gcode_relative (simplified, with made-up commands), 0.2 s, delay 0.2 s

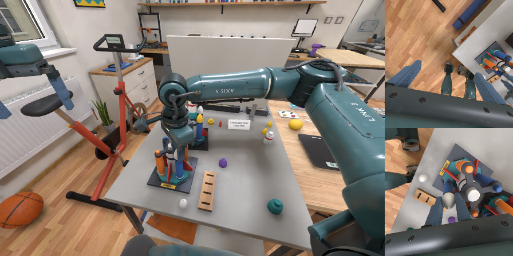R 418 -77 146, 0 1 -100, 97 25 1, 25. L 487 218 323, 0 0 -100, 0 -100 0, 110. Base. Camera 112 -26 488, 75 -24 -62, -30 -95 0

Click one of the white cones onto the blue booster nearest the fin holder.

T1 G91 G1 X0.0 Y0.0 Z0.0 A-0.1 B0.1 C0.0 S37.8
